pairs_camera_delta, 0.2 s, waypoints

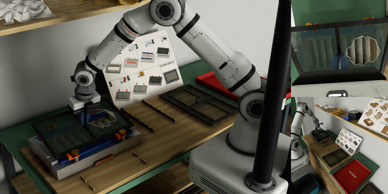R -234 92 1428, -13 77 62, 79 -30 54, 7. Camera 886, -1 -88 -48

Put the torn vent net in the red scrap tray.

position x=+0 y=-21 z=-11 rotation rx=-0.5 ry=+0.2 rz=-0.3 grip=-7
